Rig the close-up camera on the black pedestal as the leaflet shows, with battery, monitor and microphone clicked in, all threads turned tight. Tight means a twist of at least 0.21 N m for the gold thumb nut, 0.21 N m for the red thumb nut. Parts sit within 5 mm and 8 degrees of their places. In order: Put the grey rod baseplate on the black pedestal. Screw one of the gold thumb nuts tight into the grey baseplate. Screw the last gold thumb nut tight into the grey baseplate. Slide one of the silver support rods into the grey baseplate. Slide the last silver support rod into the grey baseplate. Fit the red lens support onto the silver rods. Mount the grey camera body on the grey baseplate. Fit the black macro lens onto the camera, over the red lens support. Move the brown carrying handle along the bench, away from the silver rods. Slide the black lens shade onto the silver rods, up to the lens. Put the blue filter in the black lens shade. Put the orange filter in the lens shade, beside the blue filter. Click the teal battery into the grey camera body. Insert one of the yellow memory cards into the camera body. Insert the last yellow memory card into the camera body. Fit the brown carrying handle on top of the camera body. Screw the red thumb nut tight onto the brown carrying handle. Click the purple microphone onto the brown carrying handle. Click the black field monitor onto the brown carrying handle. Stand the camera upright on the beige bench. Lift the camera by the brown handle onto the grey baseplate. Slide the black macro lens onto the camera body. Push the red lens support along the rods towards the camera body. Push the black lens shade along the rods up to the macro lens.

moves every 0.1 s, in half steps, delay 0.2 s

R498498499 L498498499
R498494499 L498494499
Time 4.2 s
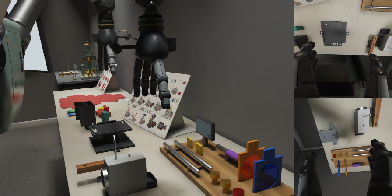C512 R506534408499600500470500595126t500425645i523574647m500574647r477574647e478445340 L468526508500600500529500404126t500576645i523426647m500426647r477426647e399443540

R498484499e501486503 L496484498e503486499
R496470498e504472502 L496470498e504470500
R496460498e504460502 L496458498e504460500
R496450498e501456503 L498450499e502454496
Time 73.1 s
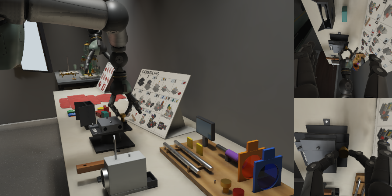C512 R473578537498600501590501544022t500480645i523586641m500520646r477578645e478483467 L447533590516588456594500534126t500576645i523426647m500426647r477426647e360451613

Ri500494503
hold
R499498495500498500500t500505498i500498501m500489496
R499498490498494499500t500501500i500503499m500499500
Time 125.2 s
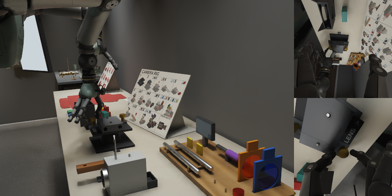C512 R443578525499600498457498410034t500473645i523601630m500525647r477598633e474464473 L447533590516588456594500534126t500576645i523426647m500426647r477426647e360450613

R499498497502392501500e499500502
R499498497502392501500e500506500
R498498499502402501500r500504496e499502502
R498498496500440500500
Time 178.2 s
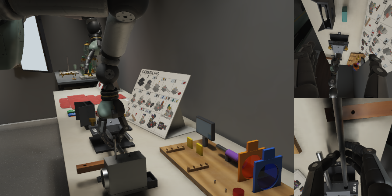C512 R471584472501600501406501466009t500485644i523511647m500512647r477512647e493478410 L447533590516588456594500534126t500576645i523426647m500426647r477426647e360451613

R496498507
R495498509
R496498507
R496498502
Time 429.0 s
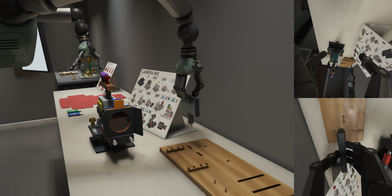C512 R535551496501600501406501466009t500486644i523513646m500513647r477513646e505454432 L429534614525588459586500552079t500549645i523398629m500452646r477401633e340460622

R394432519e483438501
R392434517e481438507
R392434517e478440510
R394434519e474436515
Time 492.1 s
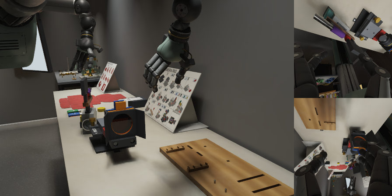C512 R517533458476588541413500450080t500450645i523548647m500548647r477548646e481459376 L428534585497587452577471444067t500546645i523400632m500462646r477402634e356452623

L501602562457452528500m500497500
L504618538458460530500
L505626518461466530500
L503614503466474526500
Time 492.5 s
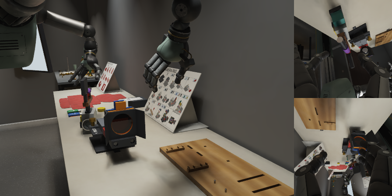C512 R517533459476588541413500450080t500450645i523548647m500548647r477548646e481459376 L428554602506566425597478488071t500546645i523398629m500457647r477399630e367467624

L504596493472480520500
L503570484481488513500
L501544480491494508500
L500524482496496505500
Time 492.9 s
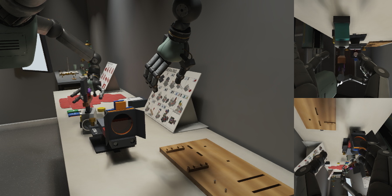C512 R517533459476588541413500450080t500450645i523548647m500548647r477548646e481459376 L428578602509547412600497509070t500545645i523397629m500457647r477398630e382486621

L500510484
L499504489
L500502494
hold
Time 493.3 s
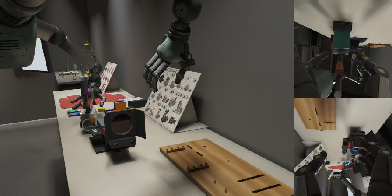C512 R517533458476588541413500450080t500450645i523548647m500548647r477548646e481459376 L429583598510545411599500511070t500545645i523397629m500457647r477398630e382490620

L498498499
hold
hold
hold
hold
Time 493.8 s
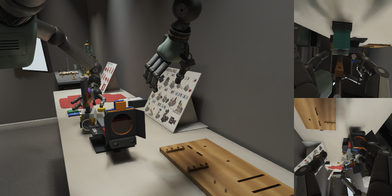C512 R517533458476588541413500450080t500450645i523548647m500548647r477548646e481459376 L429583598510545411599500511070t500545645i523397629m500457647r477398630e382490620

L500498497
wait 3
L495502496t500497500m500503500
L494504495t500495500i500501501m500508500
L492510491503500500500t500483498i500505504m500527495r500502501
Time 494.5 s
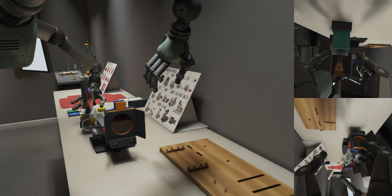C512 R517533458476588541413500450080t500450645i523548647m500548647r477548646e481459376 L429583598510545411599500511069t500545645i523397629m500458647r477398630e382490620

L492514485504500501500t500498500i500499500m500501500r500499499
L493518475t500502500i500499499m500494501r500498498
L496518468r500497498
L498514475r500496496
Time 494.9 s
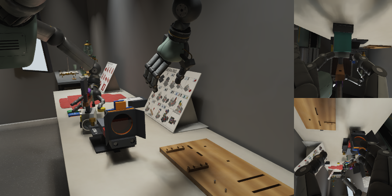C512 R517533458476588541413500450080t500450645i523548647m500548647r477548646e481459376 L428586596510547412599500511048t500536645i523399631m500470646r477401632e379491620

L499508483r500498498
hold
L498500496
L497500497
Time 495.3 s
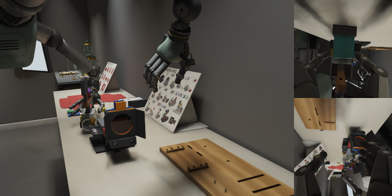C512 R517533458476588541413500450080t500450645i523548647m500548647r477548646e481459376 L428589591510547412599500511062t500541645i523398629m500461647r477398629e378493620

hold
hold
hold
Lt500496500m500504500
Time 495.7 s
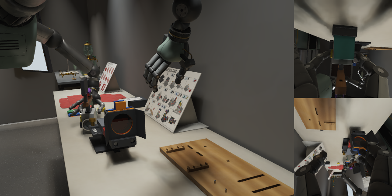C512 R517533458476588541413500450080t500450645i523548647m500548647r477548646e481459376 L428589590510547412599500511063t500541645i523398629m500461647r477398629e378493620

Lt500493500m500507500
Lt500490500m500510500
Lt500488500m500511500
Lt500496499m500507498
Lt500483495i500504503m500525491r500504503
Lt500467487i500506505m500546475r500506505
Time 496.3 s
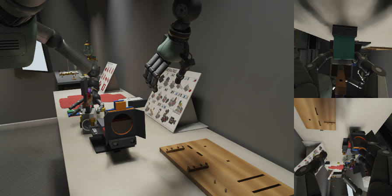C512 R517533458476588541413500450080t500450645i523548647m500548647r477548646e481459376 L428589590510547412599500511046t500534645i523398629m500470647r477398629e378493620

Lt500457479i500506505m500557461r500506505
Li500506505m500556462r500506505
L497498500t500456478i500506505m500557461r500506505
Li500507505r500507505
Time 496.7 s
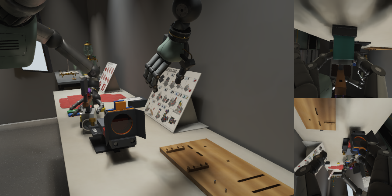C512 R517533458476588541413500450080t500450645i523548647m500548647r477548646e481459376 L428589590510547412599500511042t500532644i523403634m500472646r477403634e378493620

Li500507504m500558460r500507504
L496496499i500507504r500506504
L496494499500500497500i500507504r500507504
L496492499i500507504r500507504
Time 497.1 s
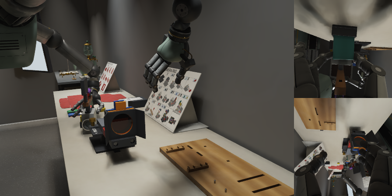C512 R517533458476588541413500450080t500450645i523548647m500548647r477548646e481459376 L428589590510547412599500511042t500532644i523411639m500472646r477411640e377493620

L497490500498500496500i500507504r500505502
L498500499500500500500i500506503r500504502
L500502500
Lt500457479r500504502
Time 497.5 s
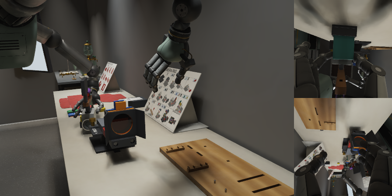C512 R517533459476588541413500450080t500450645i523548647m500548647r477548646e481459376 L428589590511546412599499511042t500532644i523419644m500472646r477418643e377493620

hold
hold
hold
L498498499500500497500
L498498499501500496500
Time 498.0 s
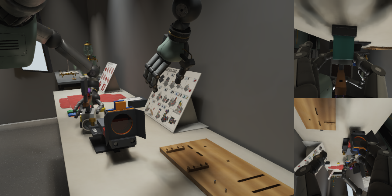C512 R517533458476588541413500450080t500450645i523548647m500548647r477548646e481459376 L428589590510547412599499511042t500531644i523422645m500471646r477422645e377493620

L496500499
L494504498503498497500
L494508498
L496512499
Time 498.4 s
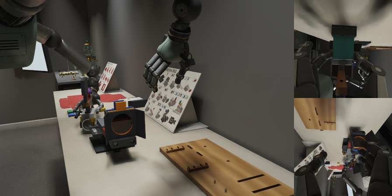C512 R517533458476588541413500450080t500450645i523548647m500548647r477548646e481459376 L428589590511547413599497511042t500531644i523422645m500471646r477422645e375493620

L497518497501500498500
L497520497
L497522497
L496526499
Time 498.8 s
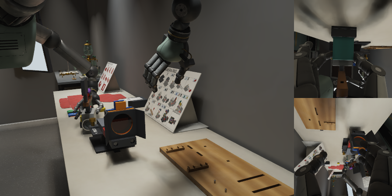C512 R516533458476588541413500450080t500450645i523548647m500548647r477548646e482459376 L428590590512547413599496512042t500531644i523422645m500471645r477422645e375494620

L497500500
L497500500502500501500
L498502499
hold
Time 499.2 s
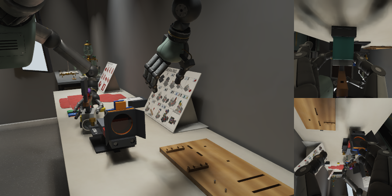C512 R517533458476588541413499450080t500450645i523548647m500548647r477548646e482459376 L428590590512547413599497511042t500531643i523422645m500471645r477422645e376494620

hold
hold
L497500497
L497498497500500497500
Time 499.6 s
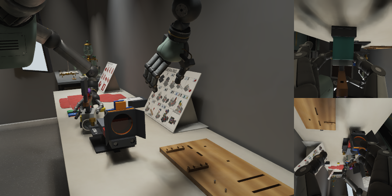C512 R517533458476588541413500450080t500450645i523548647m500548647r477548646e481459376 L428590590512547413599496511042t500531643i523422645m500471646r477422645e375494620

L496496499
L496494499500498497500
hold
L498494499500500497500
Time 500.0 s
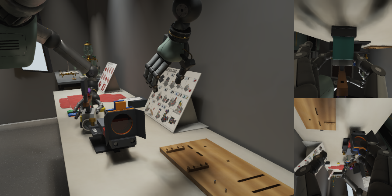C512 R517533459476588541413499450080t500450645i523548647m500548647r477548646e481459376 L427589590513547413599496512042t500531644i523422645m500471646r477422645e374493621

hold
hold
hold
hold
hold
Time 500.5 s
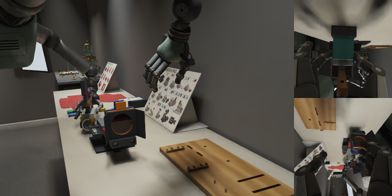C512 R517533459476588541413500450080t500450645i523548647m500548647r477548646e481459376 L427589590513547412599495512042t500531644i523422645m500471646r477422645e374493621

L500494500
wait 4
L497494500
L497492500
L497490500500500500500
L499490502
